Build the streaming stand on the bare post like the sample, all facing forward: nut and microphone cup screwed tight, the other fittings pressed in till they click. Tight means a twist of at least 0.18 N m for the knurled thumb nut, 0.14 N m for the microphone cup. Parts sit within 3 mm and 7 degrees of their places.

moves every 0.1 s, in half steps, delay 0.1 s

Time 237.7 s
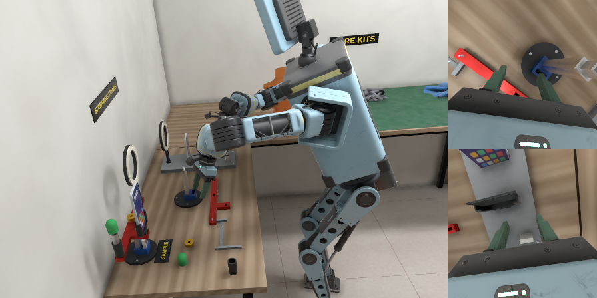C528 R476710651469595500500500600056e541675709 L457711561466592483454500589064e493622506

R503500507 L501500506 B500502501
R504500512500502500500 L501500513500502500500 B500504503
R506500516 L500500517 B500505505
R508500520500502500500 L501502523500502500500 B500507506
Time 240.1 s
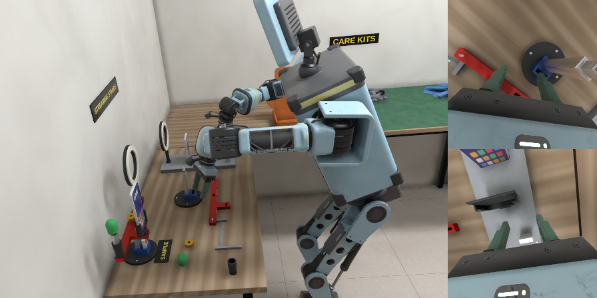C528 R476710651469595500500500600056e550661704 L456712560466593483454500589064e491628502

R510500528 L502500533500504500500 B500509508
R510500524500502500500 L502498526 B500507507
R506500519 L501500520500502500500 B500506505
R504500515500502500500 L500500514 B500505503
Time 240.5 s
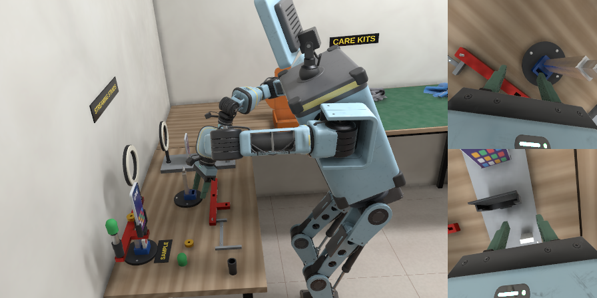C528 R476710651469595500500500600056e551658703 L457712560466593483454500589064e492629502

R503500509 L500500510 B501503502
L499500504
R501502503
hold
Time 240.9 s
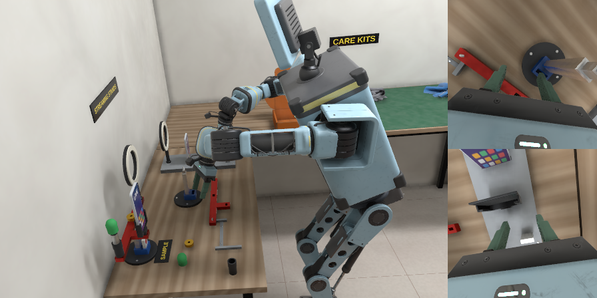C528 R476710651469595500500500600056e551657702 L456712561466593483454500589064e492629502

hold
hold
hold
hold
R514496500499500504500 L508496481503486495494
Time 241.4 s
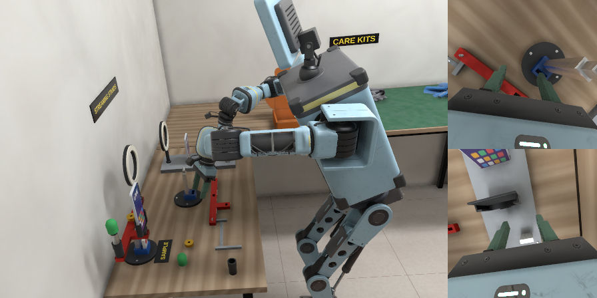C528 R476710651469595500500500600056e551657702 L456712561466593483454500589064e492629502

R532490500500500510500 L516492460506470492500
R545488502500500514500 L524488441509456487500
R547492503500500514500 L529486430512448486500
R536502501501500513500 L531486427515444486500
